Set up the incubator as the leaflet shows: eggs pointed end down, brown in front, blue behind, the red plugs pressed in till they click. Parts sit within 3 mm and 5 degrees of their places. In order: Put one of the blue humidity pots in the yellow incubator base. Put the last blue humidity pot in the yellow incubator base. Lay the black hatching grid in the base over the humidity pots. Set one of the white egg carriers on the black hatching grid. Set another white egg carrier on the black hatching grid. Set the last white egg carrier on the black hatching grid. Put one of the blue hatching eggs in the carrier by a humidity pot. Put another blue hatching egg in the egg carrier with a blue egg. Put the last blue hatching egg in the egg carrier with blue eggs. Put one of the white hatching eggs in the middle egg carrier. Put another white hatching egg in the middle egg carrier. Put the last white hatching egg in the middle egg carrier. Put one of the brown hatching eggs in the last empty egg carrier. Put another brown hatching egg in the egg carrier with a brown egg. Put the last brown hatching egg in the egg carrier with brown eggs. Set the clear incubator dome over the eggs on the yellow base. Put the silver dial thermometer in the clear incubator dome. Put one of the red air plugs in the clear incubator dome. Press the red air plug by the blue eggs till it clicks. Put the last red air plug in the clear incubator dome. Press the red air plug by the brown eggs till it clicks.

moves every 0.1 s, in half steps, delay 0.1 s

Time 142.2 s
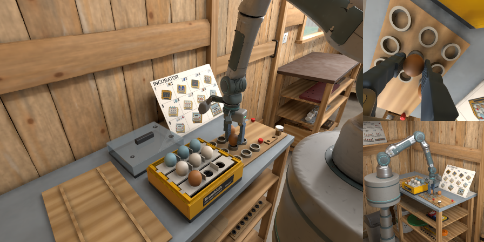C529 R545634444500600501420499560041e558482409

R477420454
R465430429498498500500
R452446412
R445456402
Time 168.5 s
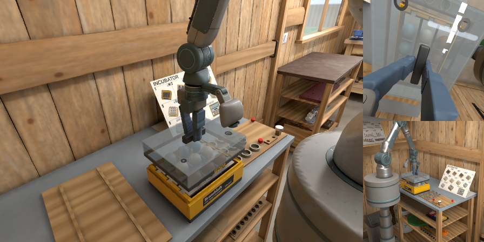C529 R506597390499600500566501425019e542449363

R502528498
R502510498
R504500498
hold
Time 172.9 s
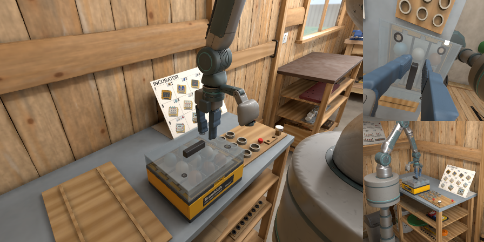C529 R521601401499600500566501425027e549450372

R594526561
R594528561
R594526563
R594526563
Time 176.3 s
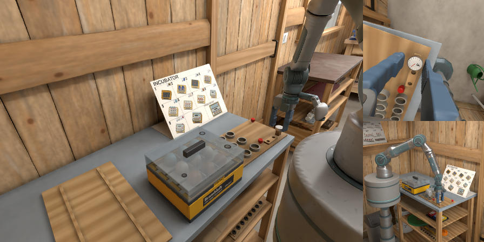C529 R611635460500600500566500425043e605485416

hold
hold
R498496498500500500487
hold
hold
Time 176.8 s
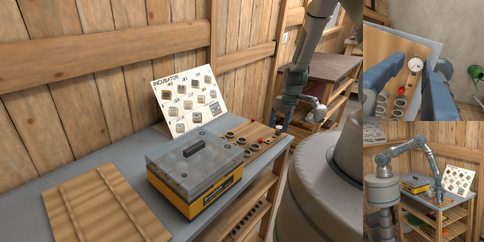C529 R610636460500600500566500425043e604487416

R500498498
hold
R500498498500500500495
hold
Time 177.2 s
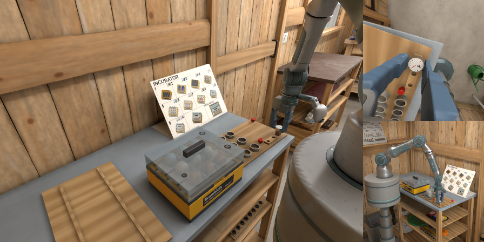C529 R610636460500600500566500425035e604487416

hold
R498482498
R498462498
R498434498
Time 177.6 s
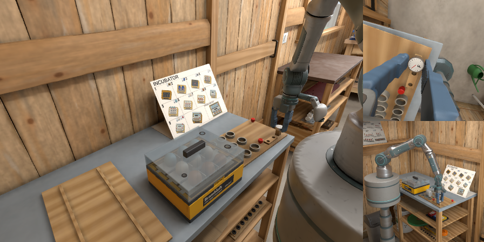C529 R610634460500600500566500425034e604486416

R493420491
R474422474
R449438450
R429456433
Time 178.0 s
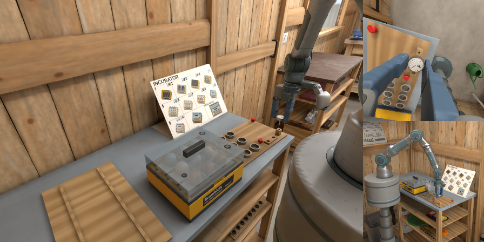C529 R607620457500600501566501425034e602475410

R419466424498498502500
R415472422
R415472422
R415472420
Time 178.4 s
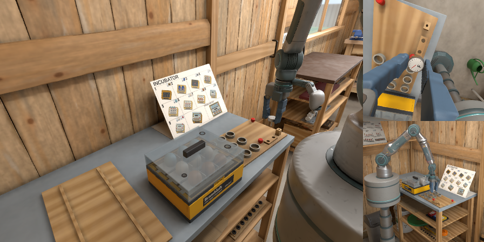C529 R591614443499600500567501425034e593464403

R415472420500498500500
R415472420
R415472420
R415472422
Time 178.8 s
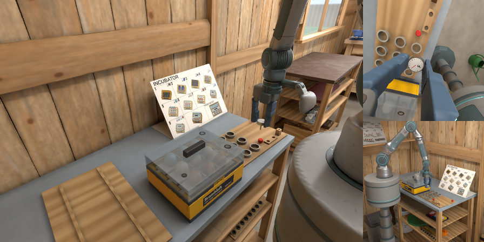C529 R574608428500600501567501426034e581456395

R415472422498498502500
R415472422
R415472422
R415474422
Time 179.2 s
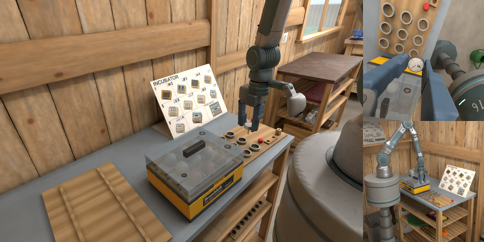C529 R557603413500600500568500426034e570450385

R415474422
R415474422498498502500
R415472422
R415472422
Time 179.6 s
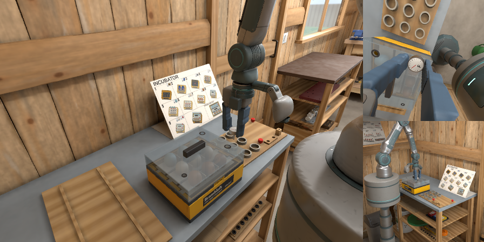C529 R540598397500600500568500427034e560445372

R415472424
R415472424
R413472424498498502500
R415474422
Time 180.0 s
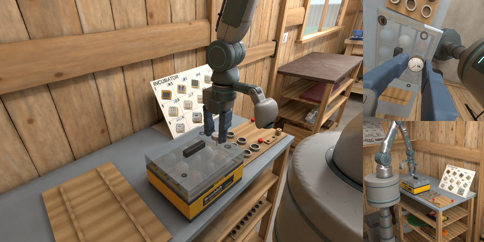C529 R522593382500600500568500427034e553442359

R415474424
R417480426
R423490430
R442516446
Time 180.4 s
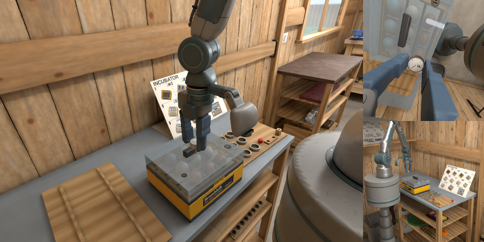C529 R506589367500600500569500428034e547441348

R460538465500498502500
R481544485
R492532493
R502516498
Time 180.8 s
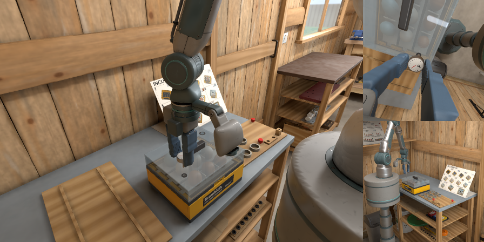C529 R498596361499600500569500428034e538446346

R504504498
hold
hold
hold
hold
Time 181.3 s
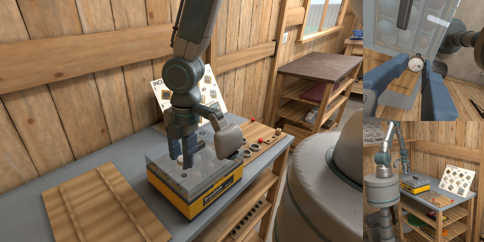C529 R498598361499600500570500428034e536447347

hold
R506498500
hold
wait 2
R502508498
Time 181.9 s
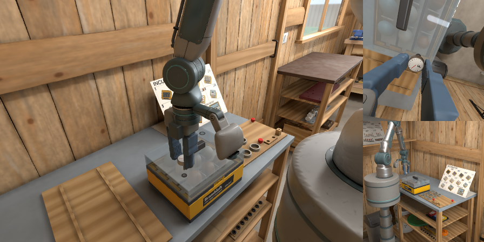C529 R498598361499600499570500428034e536447347

R502518498
R502522498500502500500
R502516500
R504512500
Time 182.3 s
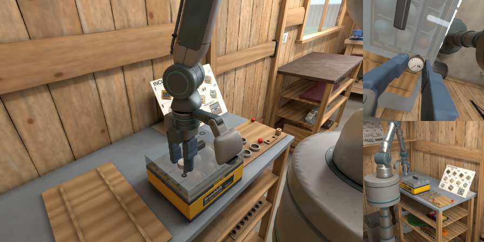C529 R498601361499600499569500428034e533449348

R504512498
R502508498
hold
hold
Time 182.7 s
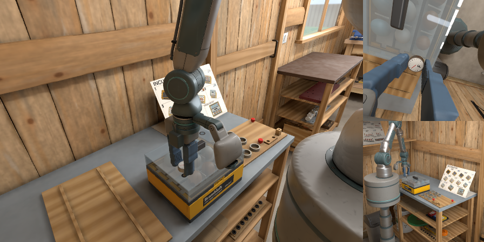C529 R498604361499600500569500428034e531451349

hold
R504506498
R504516500500498500500
R502522500
R502520500
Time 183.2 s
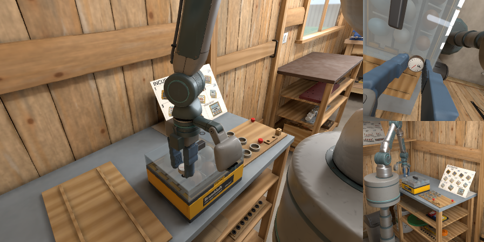C529 R498606361499600499569500428034e530452349

R504516498
R504512498
hold
hold
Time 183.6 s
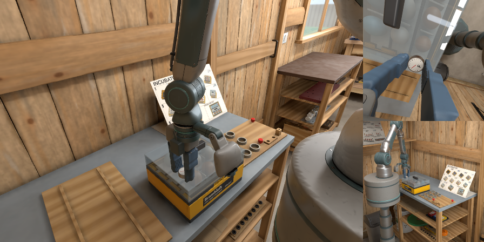C529 R498610361499600499570500428034e527455351

hold
R502498498500500500510
R502498498500500500508
hold
hold
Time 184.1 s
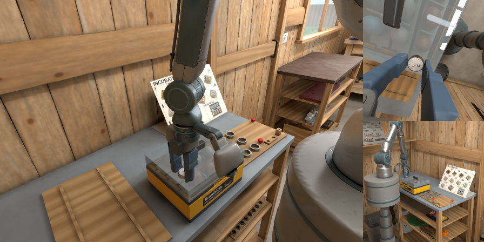C529 R498610361499600499570500428042e527455351

hold
R504498498
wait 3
R504482498
R504464498
R508442505
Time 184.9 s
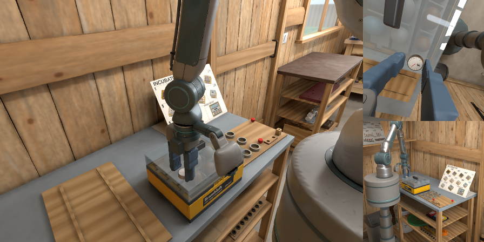C529 R499608361499600499570500428043e527454351

R515434513500502500500
R534444532500506500500
R553464552500510500500
R569490567500512500500
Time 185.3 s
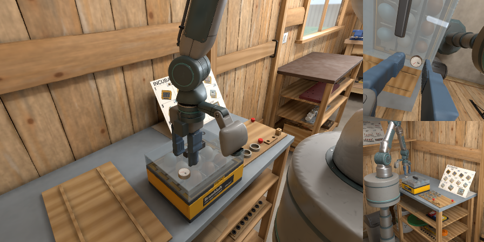C529 R503597365499600499568500426042e538446349

R577508576500512500500
R583520578500514498500
R581522580502514498500
R581522578502514498500
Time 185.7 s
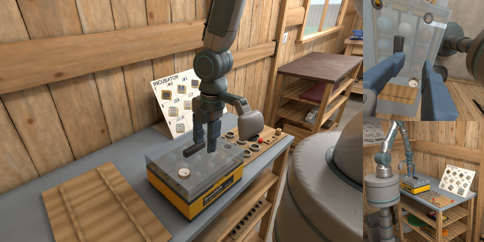C529 R518599380499600499561500421043e545445359

R583522578502514500500
R583524580502514500500
R583524580502514498500
R581524580502514498500
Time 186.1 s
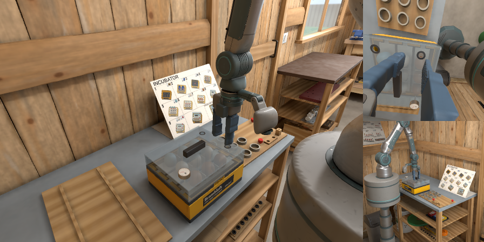C529 R534604396498600499553500415043e552448372

R581524578502514498500
R581524580502514498500
R581524580502514498500
R581524580502514500500
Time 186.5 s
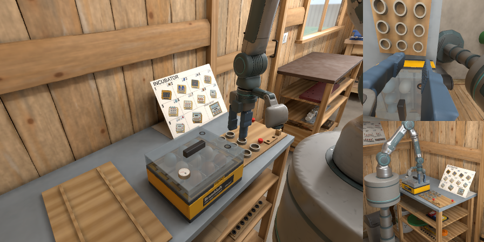C529 R550609412499600499545500411043e562453385

R579524580502514500500
R579524580502514498500
R578524582502514498500
R579526580502514498500
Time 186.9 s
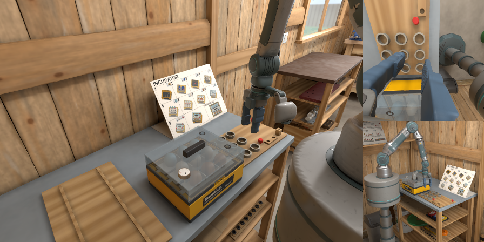C529 R566614428499600500536500407042e573459396

R575532575502512498487
R560548560502510498500
R543562543502508498500
R524572524
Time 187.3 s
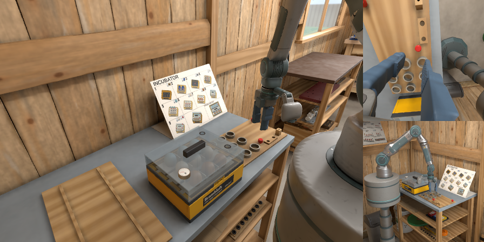C529 R579620441499600500529500404042e583467405

R513570513
R504554504
R500534500
R498514498
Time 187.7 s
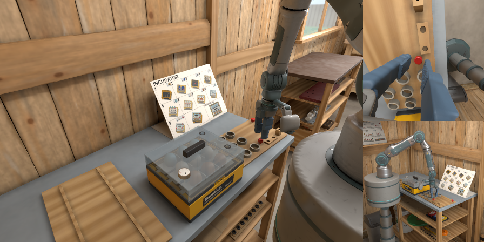C529 R583634445499600500527500404030e586479413

hold
hold
R500498498500502500500
hold
hold
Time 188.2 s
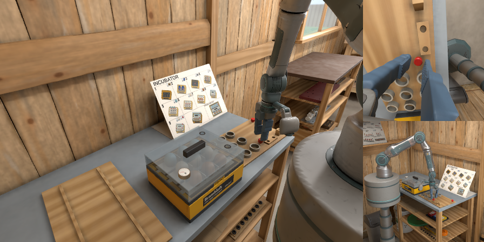C529 R583636445500600500527501404030e585481414

hold
R498496498
R496496498
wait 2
R498498496
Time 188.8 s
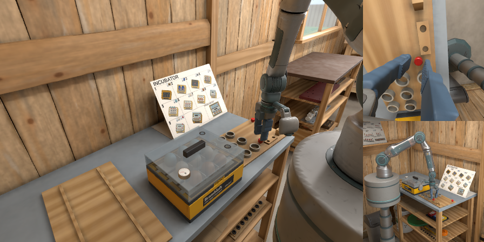C529 R583636445500600500526500403030e585481414

hold
hold
R498510498
R498524498
R498528500
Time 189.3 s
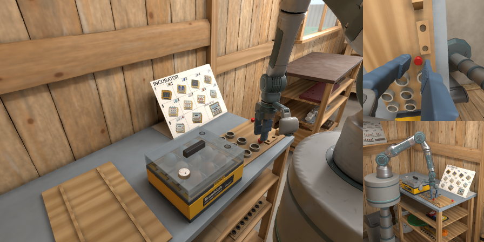C529 R582636445499600500526500404030e585482415

R498522502
hold
R498502498
hold
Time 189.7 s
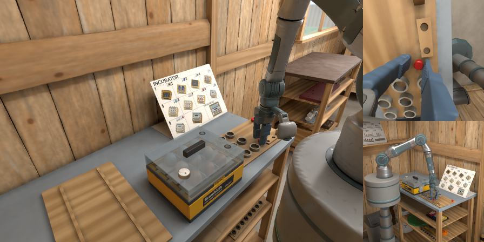C529 R582641445500600500526500404030e585486417

R498498498500500500482
hold
hold
hold
hold
